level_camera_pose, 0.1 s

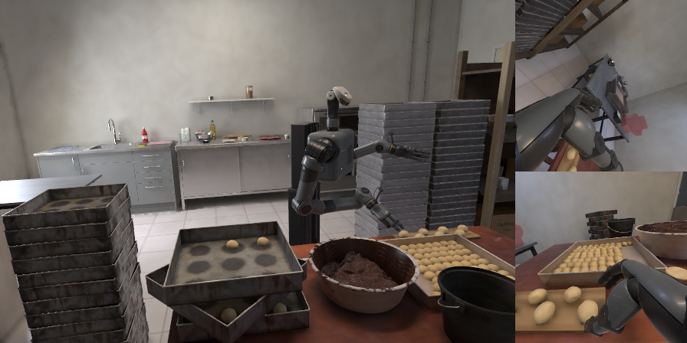R 673 648 1455, 68 72 -14, -13 -8 -99, 67, tips 17 5 124, 27 89 125, 6 89 124, -13 41 67. L 908 336 1727, 43 -2 -90, -84 -37 -40, 96, tips 17 13 122, 29 -106 123, 6 -107 125, -18 -107 121. Base. Camera 722, -1 23 97, 100 4 0
R668662614568572486487492401067t500500500i500500500m500500500r500500500 L727584682543498410416463460096t500500500i500500500m500500500r500500500 B500500500

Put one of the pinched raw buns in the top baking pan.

R674667613568572486487492401067m500500501
